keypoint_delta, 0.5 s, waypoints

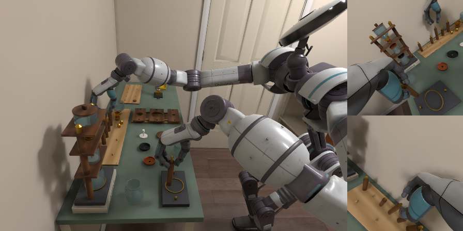R -307 510 934, 2 100 1, -96 2 -26, 32, tips 22 32 153, 33 84 154, 9 85 154. L 33 496 562, -1 100 -1, 100 1 0, 12, tips 22 -41 153, 33 -74 154, 9 -75 155. Base. Camera 679, 4 49 87, 100 -8 0

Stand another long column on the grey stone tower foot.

R499502499499501499499500499t500500500i500500500m500500500 L525532479491500502515501502t499493499i500502500m500505498 B500500500
